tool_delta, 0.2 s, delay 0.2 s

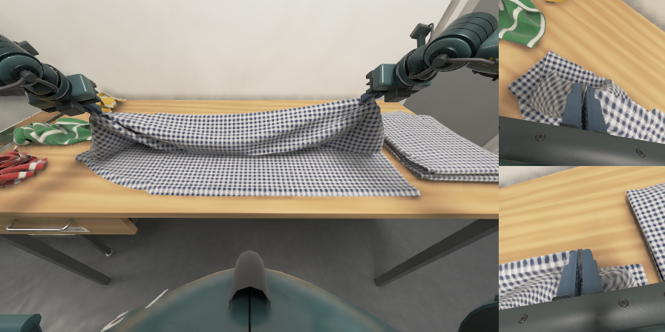R 332 191 486, -1 69 72, 100 0 0, 5. L -433 215 460, -20 71 67, 93 -9 36, 4. Base. Head 0 43. Camera 1201, 0 68 73, 100 0 0

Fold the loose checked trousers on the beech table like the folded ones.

R503501501500502500497 L502502500499502501498 B500500500
